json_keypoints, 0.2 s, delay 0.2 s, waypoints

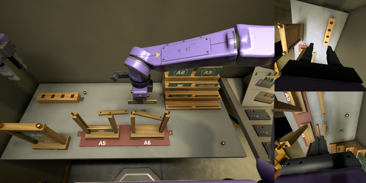R 419 -15 179, 0 -1 -100, 100 -1 0, 5. L 472 428 301, 0 0 -100, 100 0 0, 46. Head -1 54. Camera 123 -1 656, 58 -1 -81, -2 -100 0
{"right": {"points": [418.7, -14.6, 298.6, 406.7, -15.3, 178.5, 431.5, -15.4, 178.6]}, "left": {"points": [471.3, 428.1, 421.5, 504.3, 428.1, 301.6, 438.7, 428.3, 301.4]}, "head": [-0.016, 0.951]}

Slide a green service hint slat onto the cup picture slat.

{"right": {"points": [392.7, 86.7, 353.8, 381.9, 86.5, 233.8, 401.9, 86.5, 233.7]}, "left": {"points": [470.9, 427.1, 421.9, 503.8, 428.5, 301.9, 438.2, 428.7, 301.9]}, "head": [-0.013, 0.951]}
